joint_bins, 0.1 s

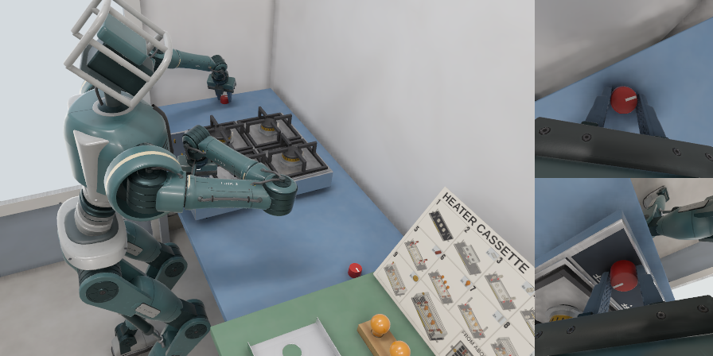R joints 81 18 -91 135 -107 84 -138, 240 14 104, 6 21 -98, -97 26 0, 36. L joints 86 57 -114 46 -90 51 -134, 553 636 22, 26 32 -91, 78 -62 0, 37. Torso joints 341. Base. Camera -85 -1105 1066, 35 70 -62, 91 -41 6

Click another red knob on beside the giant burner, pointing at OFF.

128 127 127 128 126 128 129 114 131 130 128 131 126 130 129 60 128 128 128 128
